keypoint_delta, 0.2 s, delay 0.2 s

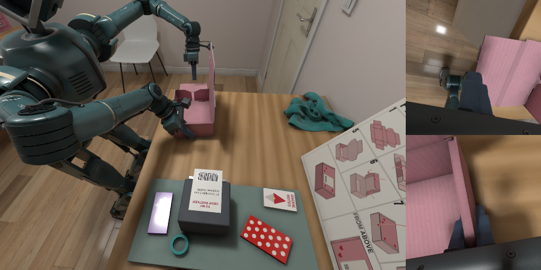R -53 519 480, 55 84 1, 3 0 -100, 9. L -52 510 846, 1 95 -30, 3 -30 -95, 0. Base. Camera 539, -1 74 67, 100 2 0

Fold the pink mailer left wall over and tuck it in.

R498515498507497490506496508 L502550523500482463500492468 B500500500
